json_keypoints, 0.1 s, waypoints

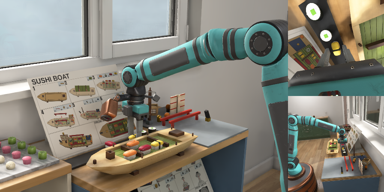R 767 88 40, 0 0 -100, -100 5 0, 41. Camera -448 1062 596, 74 -62 -25, -64 -77 2
{"arm": {"points": [766.8, 87.7, 160.3, 797.2, 86.6, 40.2, 736.0, 89.6, 40.3]}}

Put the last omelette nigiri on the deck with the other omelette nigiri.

{"arm": {"points": [766.6, 88.1, 147.6, 796.9, 86.9, 27.6, 735.8, 89.8, 27.7]}}
